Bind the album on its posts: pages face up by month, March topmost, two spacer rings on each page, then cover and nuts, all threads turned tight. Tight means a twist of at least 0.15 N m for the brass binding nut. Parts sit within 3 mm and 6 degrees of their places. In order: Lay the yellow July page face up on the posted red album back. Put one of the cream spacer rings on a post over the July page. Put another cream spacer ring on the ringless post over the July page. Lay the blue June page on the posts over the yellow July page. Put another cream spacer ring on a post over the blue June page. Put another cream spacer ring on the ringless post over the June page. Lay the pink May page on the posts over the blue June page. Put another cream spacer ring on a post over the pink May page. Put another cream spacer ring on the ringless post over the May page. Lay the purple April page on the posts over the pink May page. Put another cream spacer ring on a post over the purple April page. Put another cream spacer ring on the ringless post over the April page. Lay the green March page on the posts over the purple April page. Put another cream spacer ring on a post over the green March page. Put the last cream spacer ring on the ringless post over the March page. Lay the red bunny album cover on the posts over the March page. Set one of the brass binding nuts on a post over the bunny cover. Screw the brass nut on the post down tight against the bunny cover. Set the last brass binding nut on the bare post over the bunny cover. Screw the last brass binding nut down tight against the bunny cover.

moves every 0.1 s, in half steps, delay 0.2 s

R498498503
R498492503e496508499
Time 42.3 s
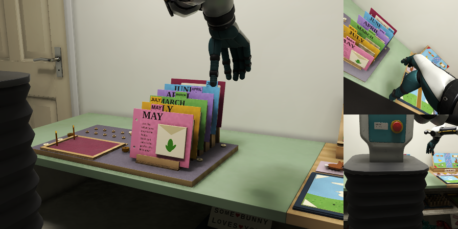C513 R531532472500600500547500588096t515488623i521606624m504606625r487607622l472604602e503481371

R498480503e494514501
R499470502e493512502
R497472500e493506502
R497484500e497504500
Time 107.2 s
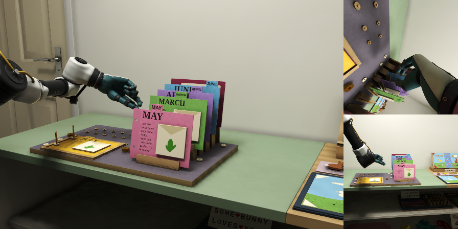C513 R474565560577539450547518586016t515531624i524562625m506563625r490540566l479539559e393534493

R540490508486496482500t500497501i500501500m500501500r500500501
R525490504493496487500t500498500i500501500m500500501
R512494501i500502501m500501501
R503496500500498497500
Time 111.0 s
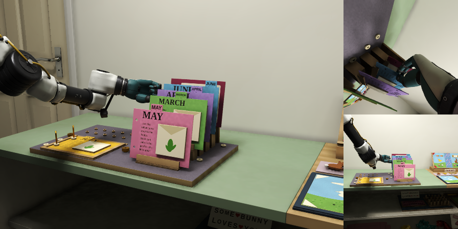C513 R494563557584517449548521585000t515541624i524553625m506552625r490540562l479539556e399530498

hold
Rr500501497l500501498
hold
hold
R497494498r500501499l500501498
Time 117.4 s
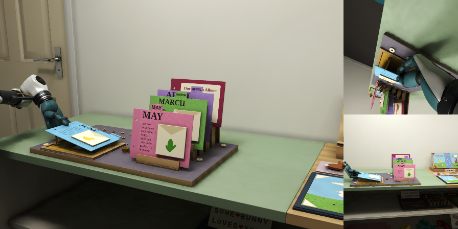C513 R409584561577506437499600508000t513540624i525550625m505552624r490543556l480538554e351541521

hold
hold
hold
hold
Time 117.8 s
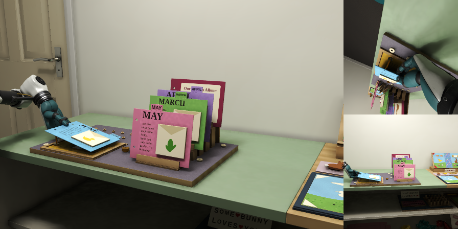C513 R409584561577506437498600508000t513540624i525550625m505552624r490543556l480538554e351541521

R498498499
R497500500
R498502499
R500502500
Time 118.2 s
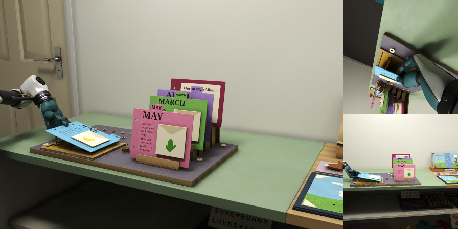C513 R409584561577506437498600508000t513540624i525550625m505552624r490543556l480538554e351541521

R501502498502500501500
R498502499503500502500
R498500499509500512500
R498496499515500519500
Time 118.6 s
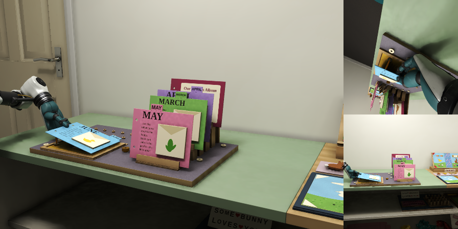C513 R410585561577507437498600509000t513540624i525550625m505552624r490543556l480538554e351541521

R498494499517502521500
R498494499513502515500
R497496500506500509500
hold
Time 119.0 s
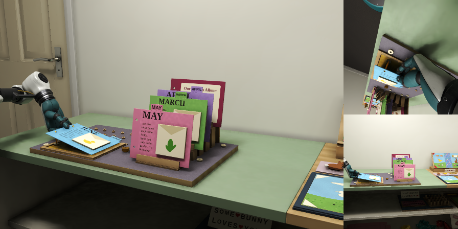C513 R410586561575521438487598518000t513540624i525550625m505552624r490543556l480538554e352542518

hold
hold
R498500499
R500502497
R500502500
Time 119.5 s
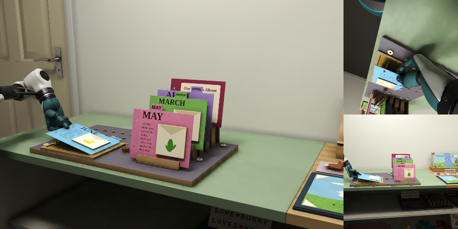C513 R410586561575524438484597519000t513540624i525550625m505552624r490543556l480538554e353542517

hold
R496498502
R496498499
R495500496
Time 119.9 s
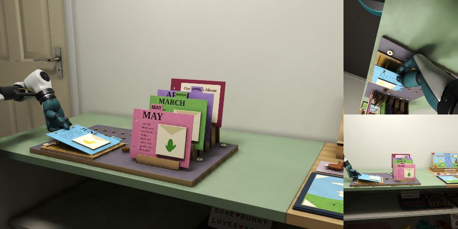C513 R410587561575524438484597519000t513540624i525550625m505552624r490543556l480538554e353542518

hold
R500498497
R501498498
R500500500
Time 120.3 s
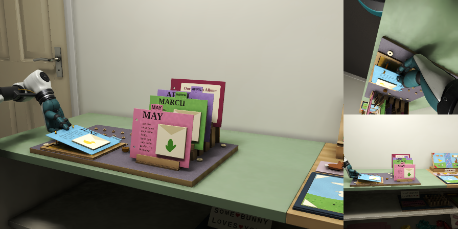C513 R409587561575524438484597519000t513540624i525550625m505552624r490543556l480538554e353542517

hold
hold
hold
Rt501506497i500499500m500499500l500499501
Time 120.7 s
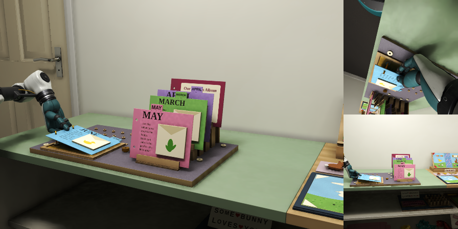C513 R410587561575524438484597519000t513540624i525551625m505552624r490543556l480538554e353542517

Rt499489500i500499500
Rt501489500i500499500m500499500
Rt501488500
Rt499485500
Rt497488500
Rt497493500
